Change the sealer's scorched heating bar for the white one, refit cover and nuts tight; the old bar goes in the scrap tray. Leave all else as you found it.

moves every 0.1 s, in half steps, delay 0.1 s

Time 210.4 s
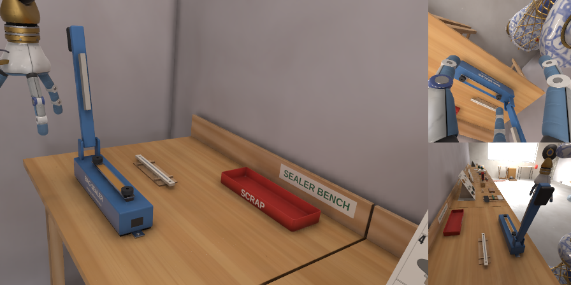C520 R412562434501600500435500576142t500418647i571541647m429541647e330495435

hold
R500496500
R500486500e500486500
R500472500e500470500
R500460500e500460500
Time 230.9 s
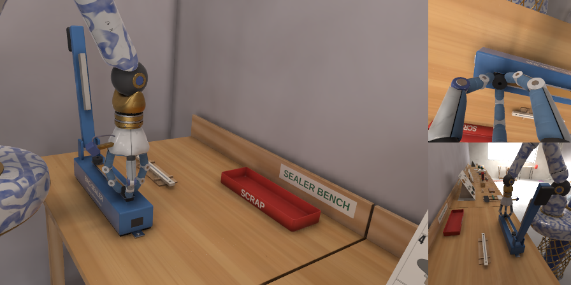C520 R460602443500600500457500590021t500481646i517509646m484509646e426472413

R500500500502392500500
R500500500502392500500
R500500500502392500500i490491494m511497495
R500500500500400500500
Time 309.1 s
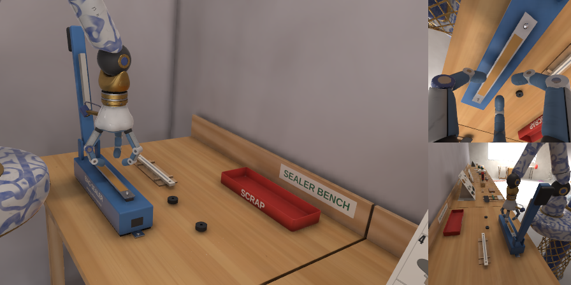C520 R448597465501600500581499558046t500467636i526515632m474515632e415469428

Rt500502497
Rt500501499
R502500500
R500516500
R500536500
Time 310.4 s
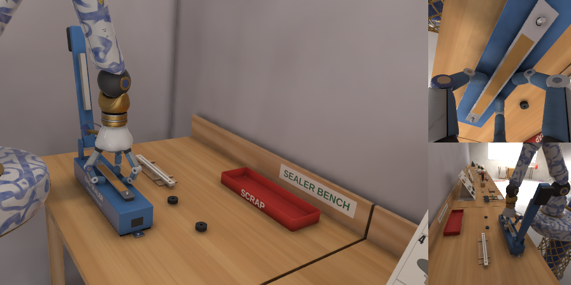C520 R447609465501600500582499557046t500469632i527515632m473516632e423475435

Rt500504500i496498500m504497500
hold
Ri496498500m504498500
Rt500505500i496498500m504498500
Rt500501500i496498500m504498500
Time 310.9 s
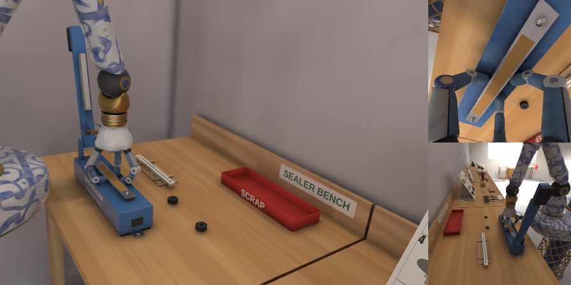C520 R447609465501600500582499557039t500472633i523514632m476513632e423474435

Ri496498500m504498500
Ri501500500m504497500
Rm504497500
Rm504497500
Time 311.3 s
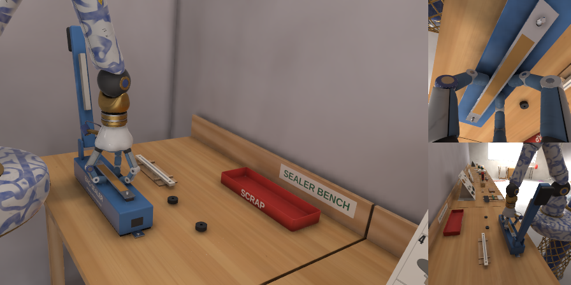C520 R447609465501600500582499557034t500472633i520512632m480512633e423474435

Rt500503499i498498499m501499498
Rt500505498i494497498m504497497
Rt500506497i493496497m504497496
Rt500506498m504496497
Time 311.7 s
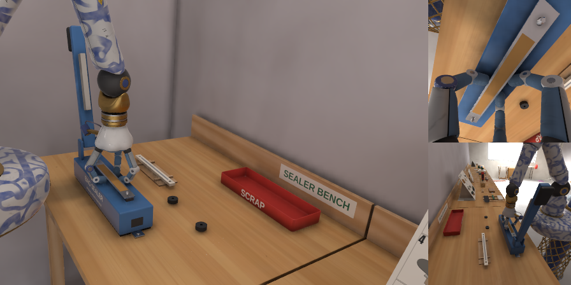C520 R447609465501600500582499557032t500473633i520512632m482511632e423474435

Ri496497498m504496497
Rm504496498
hold
hold
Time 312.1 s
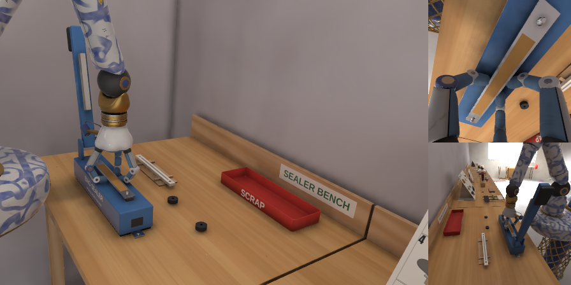C520 R447609465501600500582499557028t500473633i517511631m484511631e423474435

R500496500
R500492498
R500490500
R500488500
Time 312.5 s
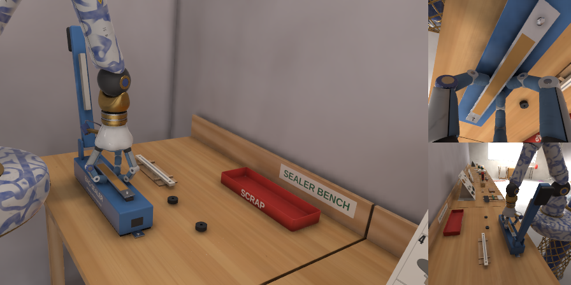C520 R447609465501600500582499557027t500473633i516511631m485511631e423474434

R500488500
R500488500
R504480500
R508470500
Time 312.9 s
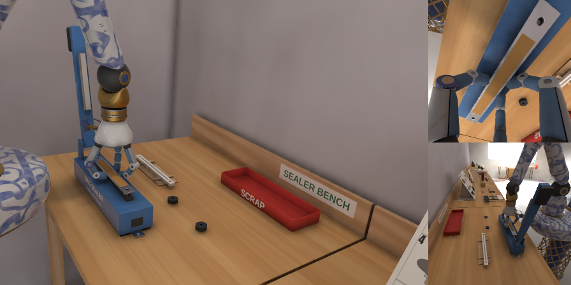C520 R447606465501600500582499557027t500473633i516511631m485511631e421473433

R532474499500500502500
R564486498498500504500e533514483
R586496497
R592500496498500502500
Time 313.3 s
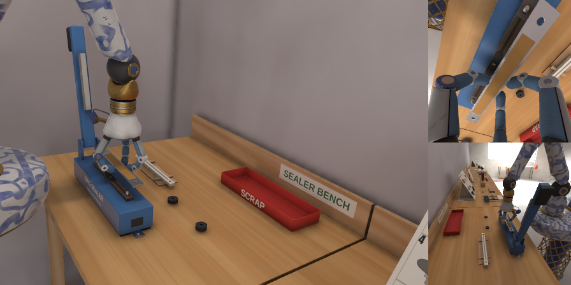C520 R452601465500600500582500557027t500473633i516511631m485511631e422473429

R592500496498500502500
R594502496498500502500
R590512497498500502500
R580522497498500502500
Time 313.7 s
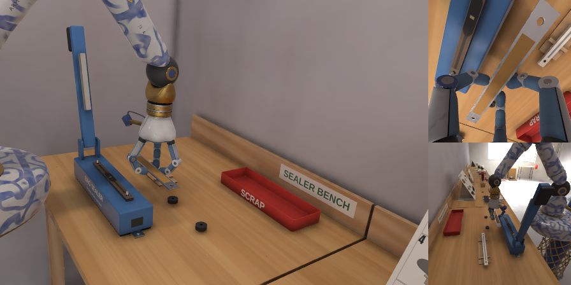C520 R472601464497600499582503557027t500473633i516511631m485511631e434480428

R566528497498500500500
R552532498498500500500
R536526499
R524518499
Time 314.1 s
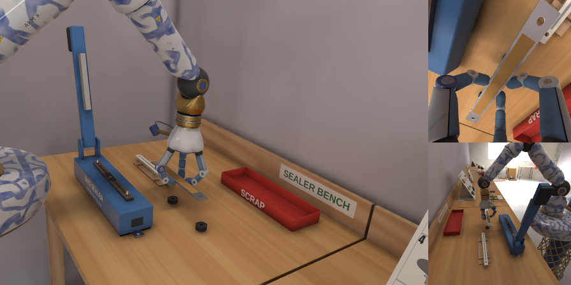C520 R488606463495600497582506557027t500473633i516511631m485511631e445490429

R514510501
hold
hold
hold
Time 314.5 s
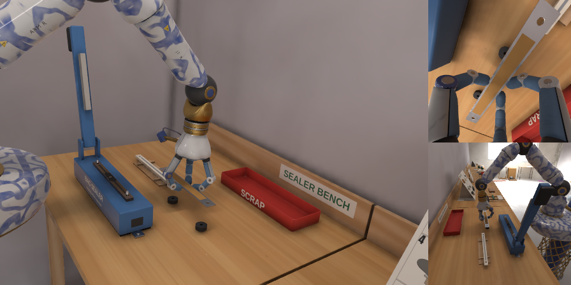C520 R493610463495600497582506557027t500473633i516511631m485511631e447493430

hold
R504512488
R507528476
R509540470500500498500
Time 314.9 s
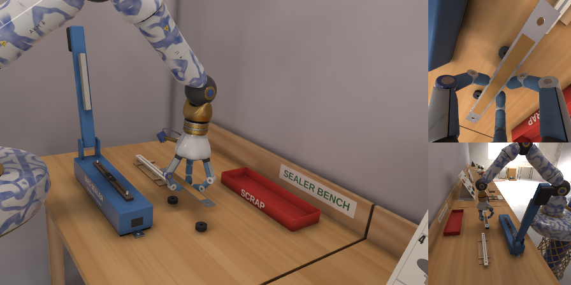C520 R493610463495600497582506557027t500473633i516511631m485511631e448493429

R509544470
R505542480
R504536492
R502522498
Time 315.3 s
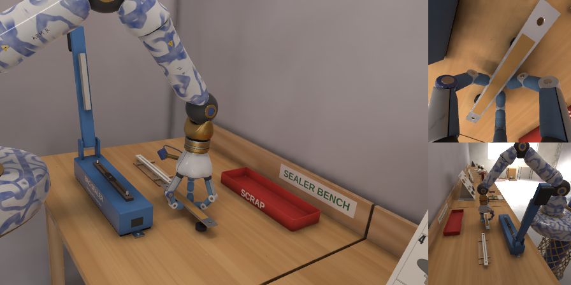C520 R495620456496600497582505557027t500473633i516511631m485511631e451498428

R500512498
R498504500502500498500
hold
R500500500500500500500
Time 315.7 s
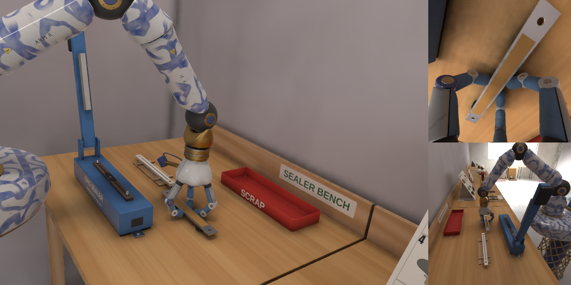C520 R495623456496600497582505557027t500473633i516511631m485511631e453500429

hold
hold
Rt500504498i499498499m502497499
Rt500501500i500499500m501499500
Rt500499500i501500500m499500500
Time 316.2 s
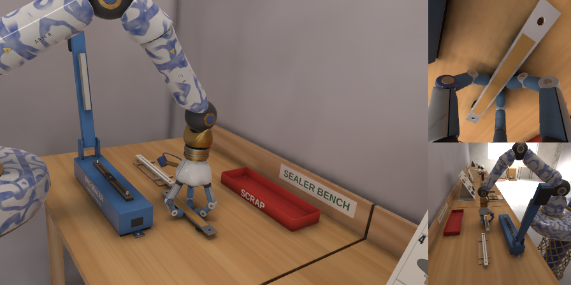C520 R495623456496600497582505557027t500473633i516511631m485511631e453500429

Rt500499500i501501500m499500500
Rt500498500i502501500m498501500
Rt500498500i502501500m497501500
Rt500494500i506503500m492504500
Rt500495501i508503501m490504501
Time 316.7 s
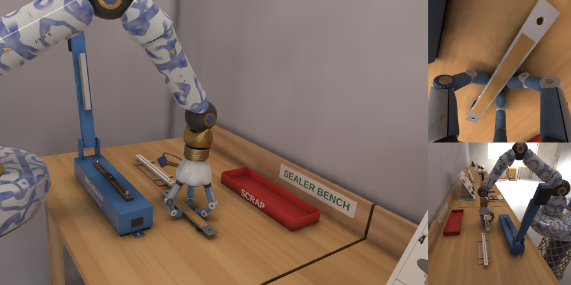C520 R496623456496600497582505557032t500471633i518512631m483512632e453500429

Rt500498500
Rt500501499i505502501
R500496500t500502499i503501501
R500478500
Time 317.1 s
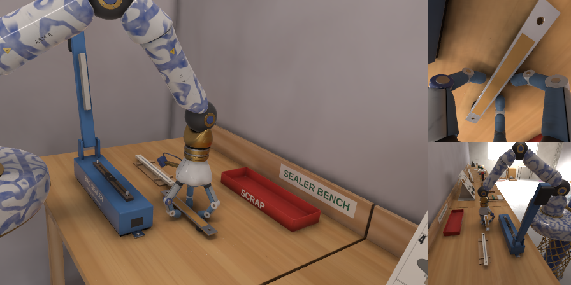C520 R495623456496600497582505557045t500467634i525515632m475516632e453500429

R500456500m499500500
R500432500
R498416500502500498500e465452477
R488416502e461450477
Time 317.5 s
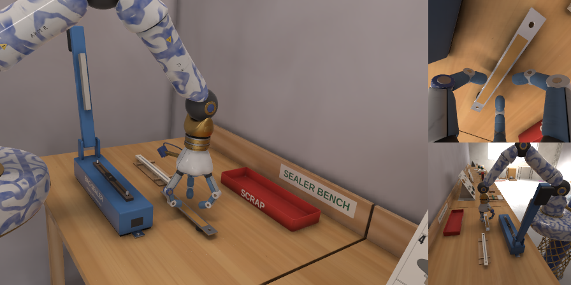C520 R495617456497600497582505557046t500468633i527516632m473516632e449494427

R476426503
R454450508500500500500
R430472511502500500500
R412486513
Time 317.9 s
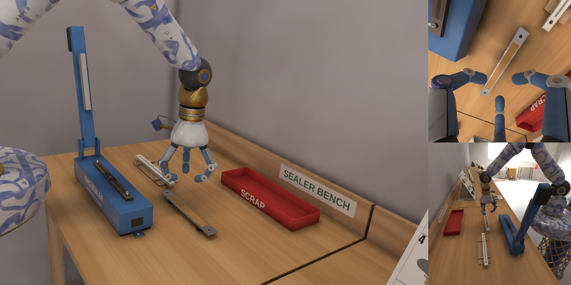C520 R490599457498600498582502557047t500468633i527516632m473516632e439483424

R405496516502500500500
R403500516
R405500516500500500500
R407498516500500500500
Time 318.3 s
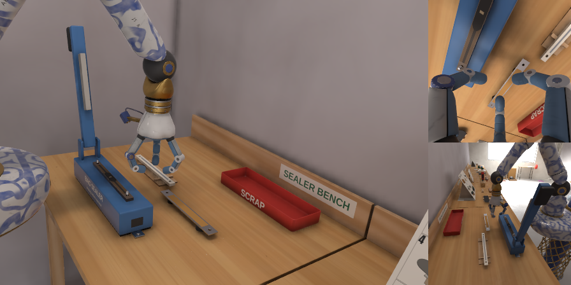C520 R473597460499600500582501557047t500468633i527516632m473516632e428475425

R410500513502500500500
R424500511
R444502508
R466510505500500500500
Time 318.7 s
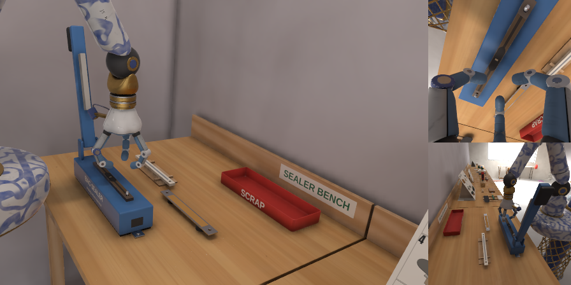C520 R451597463501600501582499557047t500468633i527516632m473516632e417470427

R486516503
hold
R500504500
hold
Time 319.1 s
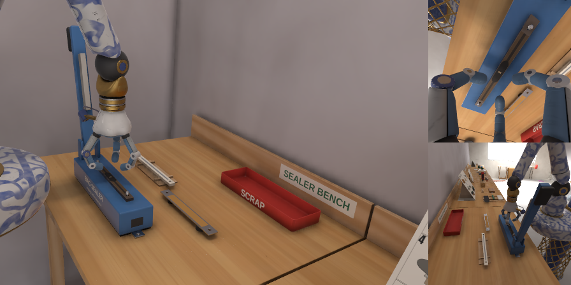C520 R446600464501600500582499557047t500468633i527516632m473516632e417470429

hold
R502518500
R502534500
R500540500
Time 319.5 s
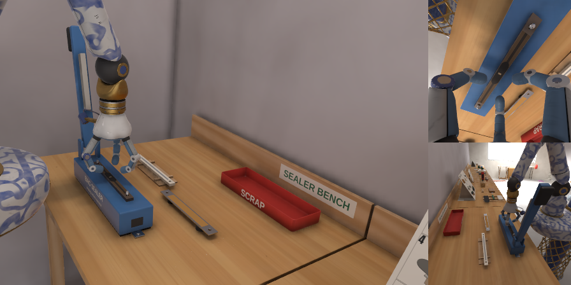C520 R447603464501600501582499557047t500468633i527516632m473516632e418471430

R500536500
R500524500
R500512500
R500506500
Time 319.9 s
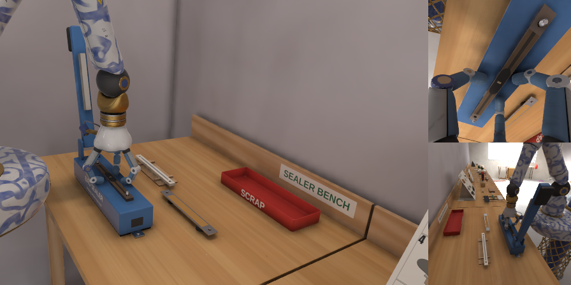C520 R447609464501600500582499557047t500468633i527516632m473516632e424474434

hold
R500502500
Ri501500501
Rt500502501i498499501m502499501
Rt500508501i493496501m507496501
Rt500511500i490494500m510494500
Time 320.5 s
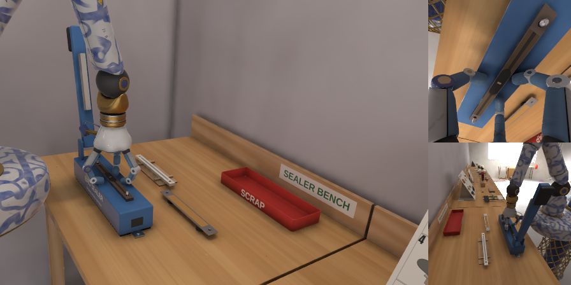C520 R447609464501600501582499557045t500469633i526515632m474516632e424474434

Rt500511500i490494500m510494500
Rt500500499i499499499m501499499
R500500500t500501499i498498498m502498498
Rt500502498i496497497m504498497
Rt500504498m505497497
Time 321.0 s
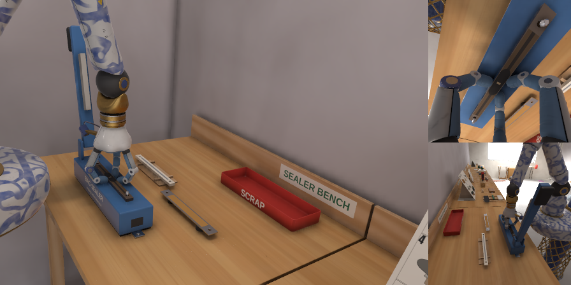C520 R447609464501600501582499557027t500478632i518511632m482511632e424474434

Rt500504498i495497498
Rt500505499m503497499
hold
hold
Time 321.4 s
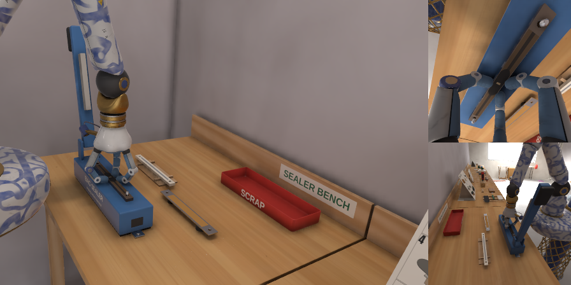C520 R447609465501600501582499557022t500479631i515510630m485510630e424474434

R500498500t500505498i498496499
R502496500
R502494498t500504498i497497498m503497498
R500492498
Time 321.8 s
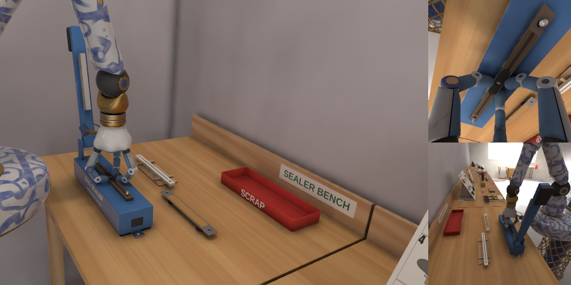C520 R447609464501600501582499557021t500480632i514510631m485510631e424474434

R498490500
R498490502t500506497i497496498m503496498
R500490500
R502492498
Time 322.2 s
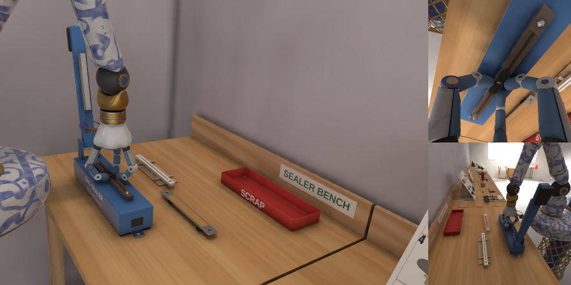C520 R447607465501600501582499557019t500480632i513510631m486510631e422473433

R500492500
R500490500
R500490500
R500492498
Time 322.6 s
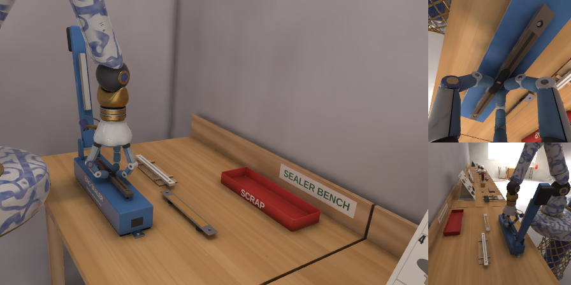C520 R447606465501600501582499557019t500480632i513510631m487510631e421472432

R500492500
R500488500
R500480500
R502472500
